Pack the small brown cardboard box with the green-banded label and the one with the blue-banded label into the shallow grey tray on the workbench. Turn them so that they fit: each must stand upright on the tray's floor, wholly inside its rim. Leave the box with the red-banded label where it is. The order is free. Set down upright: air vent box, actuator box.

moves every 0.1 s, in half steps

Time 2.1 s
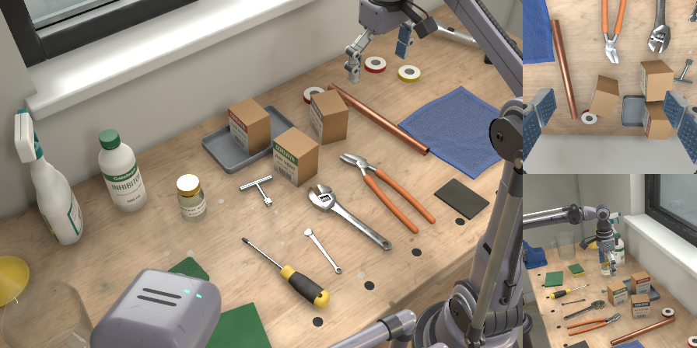C548 R546655450500600500419500442106

hold
R494510510500494500500
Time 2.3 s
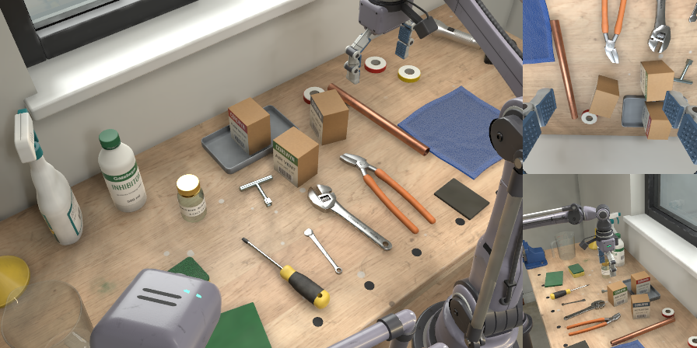C548 R546655450500600500419500441106

R485524523500484500500
R475540540500464500500
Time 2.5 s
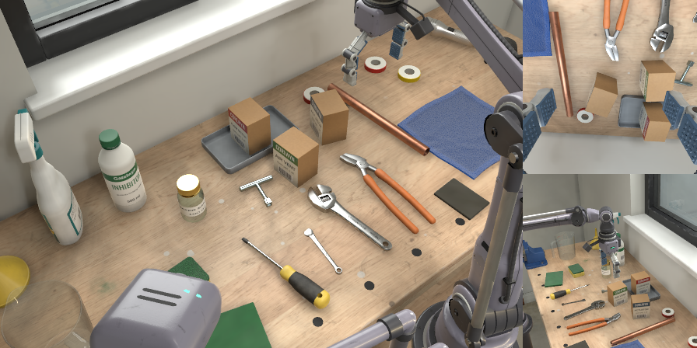C548 R544659453500600500424500435106

R469554554500444500500
R467562561500430500500
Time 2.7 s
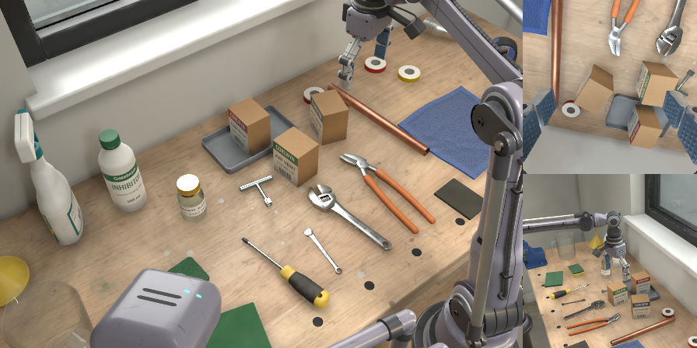C548 R540665460500600500441500419106

R468560558500426500500
R469556556500426500500
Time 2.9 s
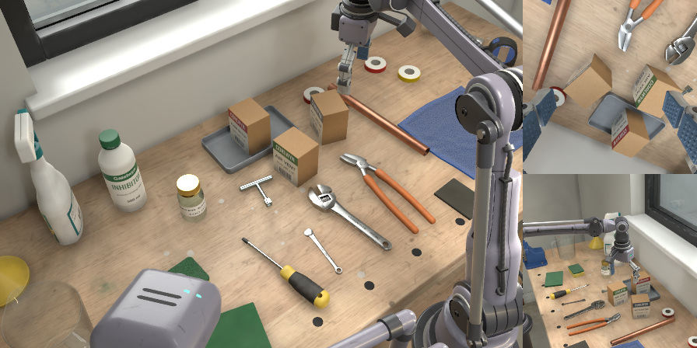C548 R537671466500600500466500406106

R469558554500424500500
R469562554500426500500
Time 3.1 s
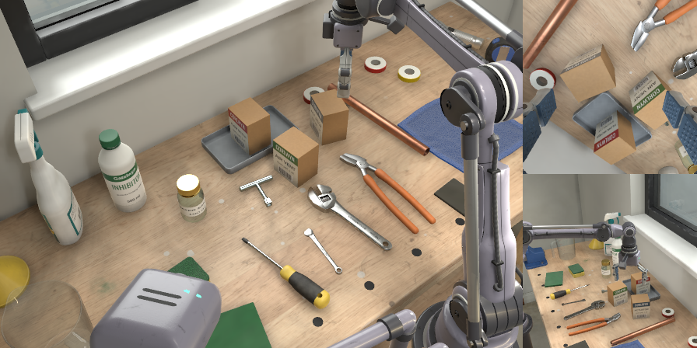C548 R534678472500600499494499400106

R469568554502428501500
R473564547502442501500
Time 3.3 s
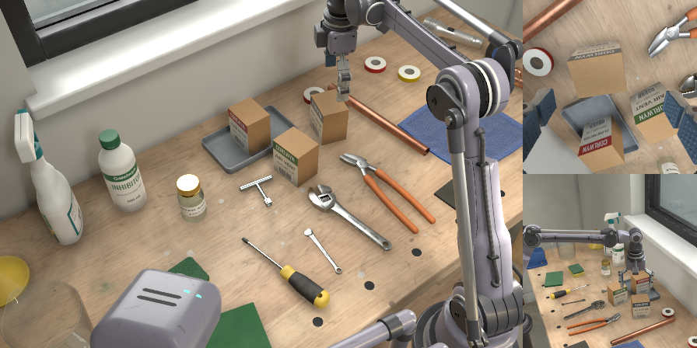C548 R531683476500600500513500401106

R481554530500460500500
R492534515500480500500
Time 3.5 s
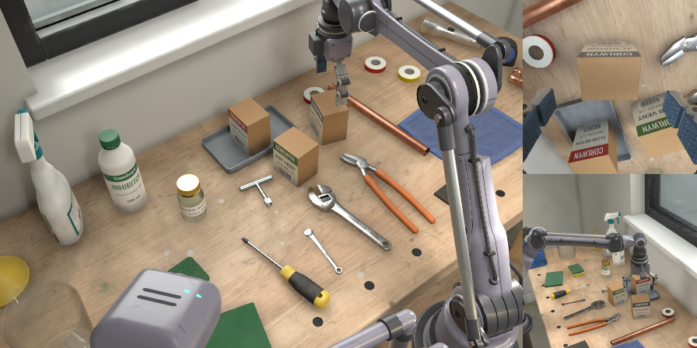C548 R529691480500600499531499405106

hold
R500502500
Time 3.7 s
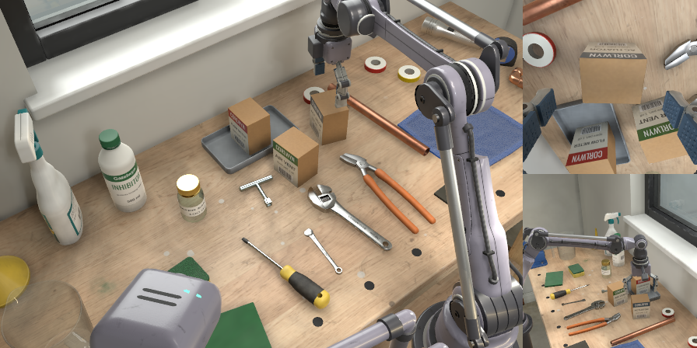C548 R529691480500600500532500405106

hold
hold
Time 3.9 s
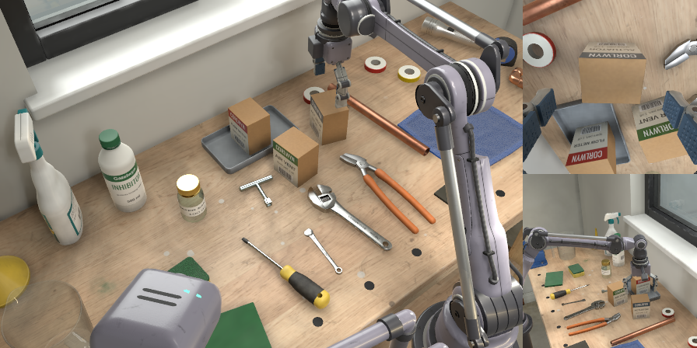C548 R529691480500600500532500405106

R500510500
R502528499
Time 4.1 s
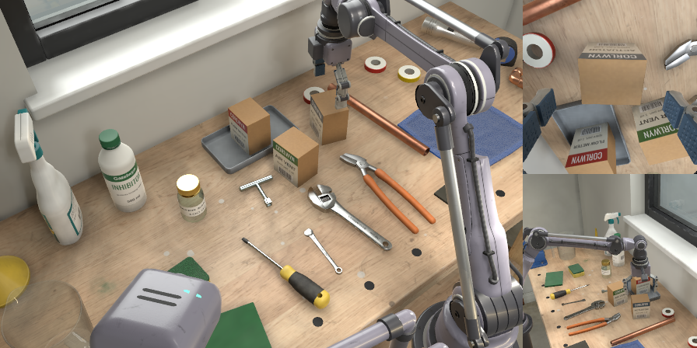C548 R529692480500600500532500405106

R501548498
R501562498500500500486
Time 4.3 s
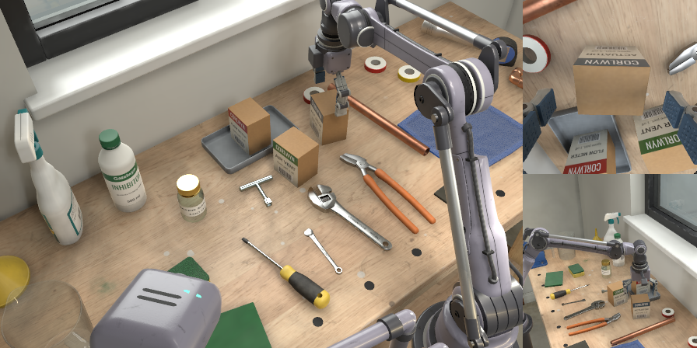C548 R529699480500600500532500405106

R500562500
R500548500
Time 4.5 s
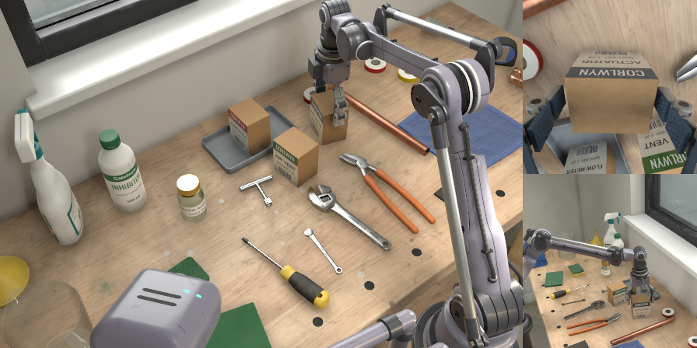C548 R529704480500600500532500405092

R500528500
R500512500
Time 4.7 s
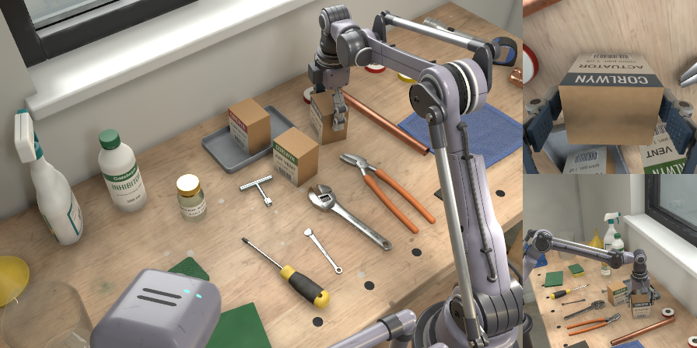C548 R529707479500600500532500405092

hold
R500500500500500500480
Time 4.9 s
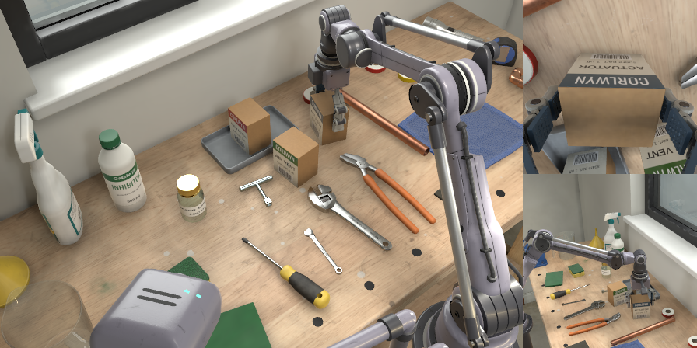C548 R529708480500600500532500405092

hold
hold
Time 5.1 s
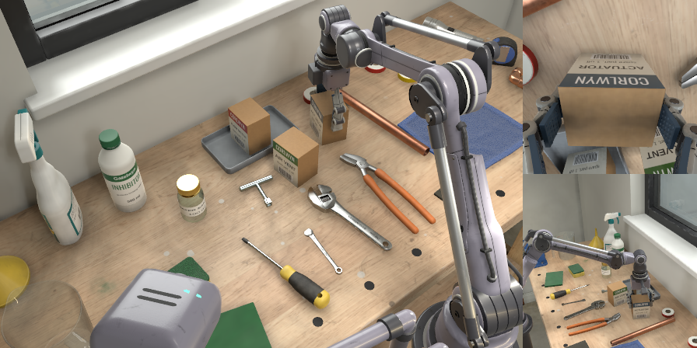C548 R529708480500600500532500405074

hold
hold
hold
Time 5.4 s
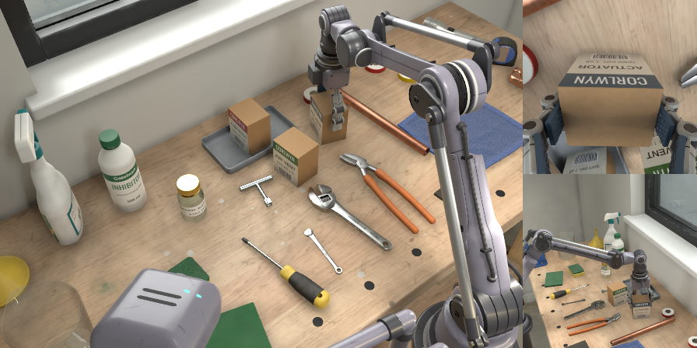C548 R529708480500600500532500405074

R500480500500500500497
R500458500
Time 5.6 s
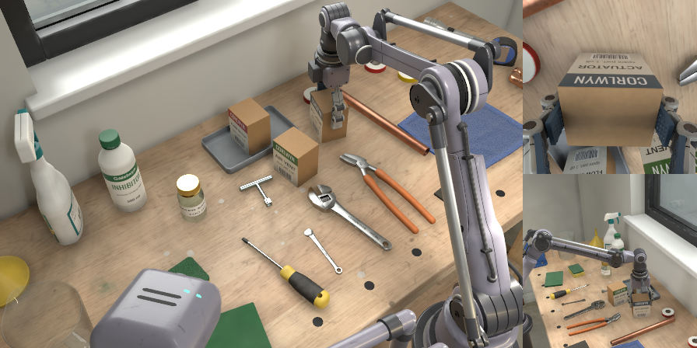C548 R529705480500600500532500405074

R498432499500496500500
R493414498500490500500
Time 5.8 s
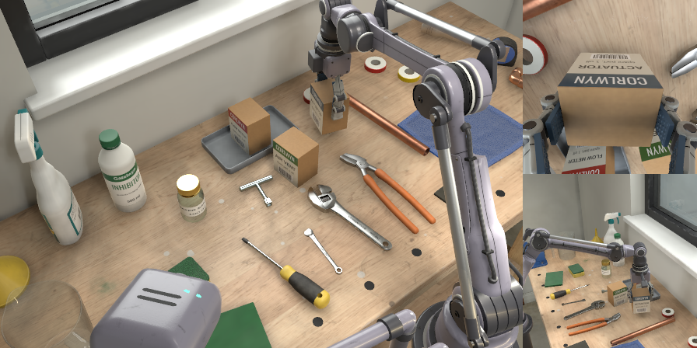C548 R529697480500600500534500406074

R475410500500484500500
R453420504500480500500
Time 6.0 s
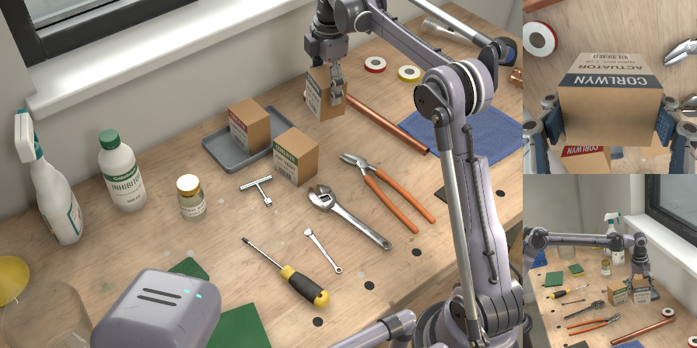C548 R525688480500600500540500408074

R429440505500478500500
R413462507500478500500
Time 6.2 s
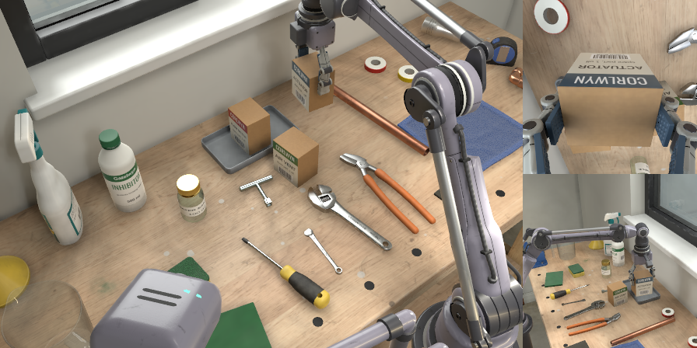C548 R517682480500600500547500412074

R405484507500478500500
R411498507500482500500
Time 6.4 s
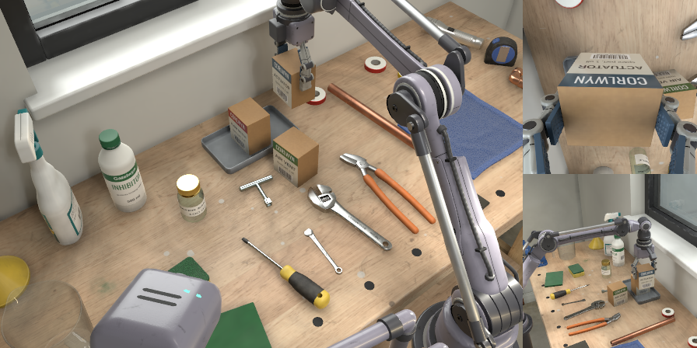C548 R507681481500600499554499416074

R427502505501486502500
R452502505502492501500
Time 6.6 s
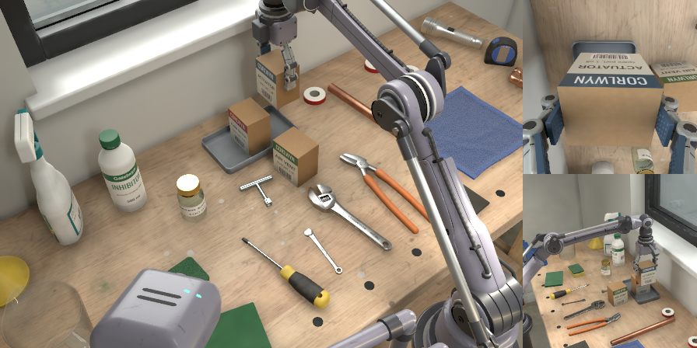C548 R500681482500600500558500418074

R476502502
R492500502500500500500
